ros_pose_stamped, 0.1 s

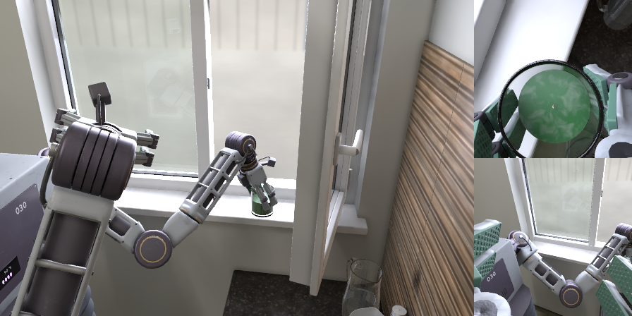R 400 -53 833, -40 89 -23, 89 30 -36, 112. L 611 533 382, 30 21 -93, 58 -81 1, 78. Camera 709 -621 1077, -14 89 -43, 99 16 0
right_pose: {position: {x: 0.4004, y: -0.0527, z: 0.8333}, orientation: {x: -0.543, y: -0.568, z: -0.235, w: 0.573}}
right_gripper: {position: 0.1119}
left_pose: {position: {x: 0.6114, y: 0.5326, z: 0.3819}, orientation: {x: -0.935, y: -0.302, z: -0.180, w: 0.055}}
left_gripper: {position: 0.0783}

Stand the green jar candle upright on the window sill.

right_pose: {position: {x: 0.4002, y: -0.0523, z: 0.8334}, orientation: {x: -0.542, y: -0.568, z: -0.235, w: 0.573}}
left_pose: {position: {x: 0.6032, y: 0.5746, z: 0.3769}, orientation: {x: -0.931, y: -0.313, z: -0.179, w: 0.062}}
left_gripper: {position: 0.0701}
